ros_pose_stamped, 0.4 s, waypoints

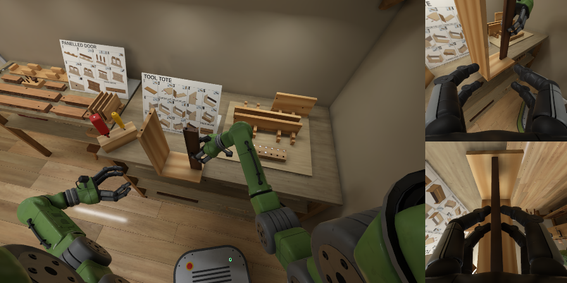R 527 3 954, 23 63 -75, -94 33 -1, 13, tips 19 -14 146, 18 14 146, -18 15 146, -18 -14 147. L 437 293 966, 43 -83 -36, -89 -46 0, 59, tips 19 38 146, 18 -38 147, -18 -38 146, -18 38 147. Base. Camera 100 -8 1669, 55 -7 -83, -13 -99 0
right_pose: {position: {x: 0.5270, y: 0.0028, z: 0.9542}, orientation: {x: -0.541, y: 0.762, z: 0.204, w: 0.292}}
right_gripper: {position: 0.0128}
right_thumb: {thumb_x: 0.0186, thumb_y: -0.0143, thumb_z: 0.1460}
right_index: {index_x: 0.0184, index_y: 0.0145, index_z: 0.1460}
right_middle: {middle_x: -0.0184, middle_y: 0.0146, middle_z: 0.1464}
right_ring: {ring_x: -0.0184, ring_y: -0.0142, ring_z: 0.1467}
left_pose: {position: {x: 0.4371, y: 0.2932, z: 0.9664}, orientation: {x: 0.707, y: -0.428, z: 0.482, w: 0.292}}
left_gripper: {position: 0.0594}
left_thumb: {thumb_x: 0.0187, thumb_y: 0.0376, thumb_z: 0.1463}
left_index: {index_x: 0.0184, index_y: -0.0377, index_z: 0.1467}
left_middle: {middle_x: -0.0184, middle_y: -0.0377, middle_z: 0.1465}
left_ring: {ring_x: -0.0184, ring_y: 0.0375, ring_z: 0.1467}
base: {forward: 0.0000, left: 0.0000, turn_left: 0.000}

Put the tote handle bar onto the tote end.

right_pose: {position: {x: 0.5274, y: 0.0029, z: 0.9477}, orientation: {x: -0.541, y: 0.763, z: 0.204, w: 0.289}}
right_gripper: {position: 0.0290}
right_thumb: {thumb_x: 0.0186, thumb_y: -0.0249, thumb_z: 0.1460}
right_index: {index_x: 0.0184, index_y: 0.0266, index_z: 0.1460}
right_middle: {middle_x: -0.0184, middle_y: 0.0257, middle_z: 0.1464}
right_ring: {ring_x: -0.0184, ring_y: -0.0259, ring_z: 0.1467}
left_pose: {position: {x: 0.4389, y: 0.2931, z: 0.9655}, orientation: {x: 0.707, y: -0.427, z: 0.482, w: 0.293}}
left_gripper: {position: 0.0597}
left_thumb: {thumb_x: 0.0187, thumb_y: 0.0378, thumb_z: 0.1463}
left_index: {index_x: 0.0184, index_y: -0.0380, index_z: 0.1468}
left_middle: {middle_x: -0.0184, middle_y: -0.0382, middle_z: 0.1465}
left_ring: {ring_x: -0.0184, ring_y: 0.0378, ring_z: 0.1468}
